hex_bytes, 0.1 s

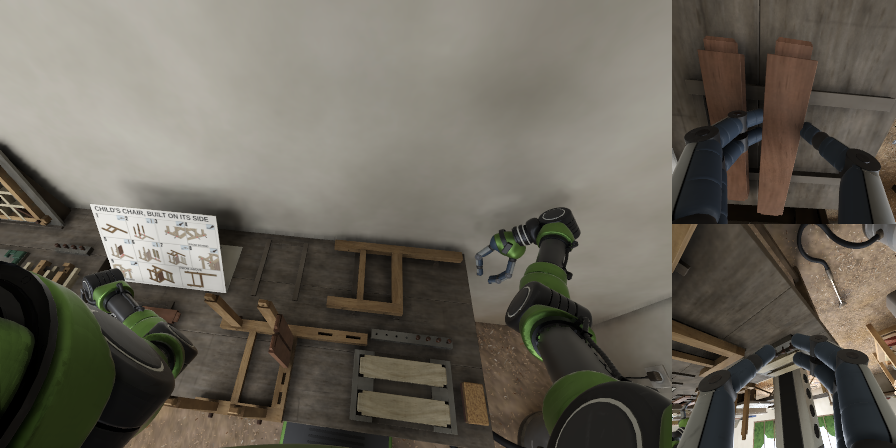R 468 806 369, -29 86 -43, 76 -6 -64, 18, tips 0 -18 146, 12 17 146, -12 17 146. L -616 921 220, 0 100 0, -12 0 -99, 36, tips 0 25 144, 12 -28 146, -12 -28 147. Base. Head 8 55. Camera 1770, 0 82 57, 100 0 0

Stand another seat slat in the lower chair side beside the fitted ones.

800800800800800800DAB8008008008008008008008008007B27FC7A08177E37FFD63800800800800800800800800800800800800800800
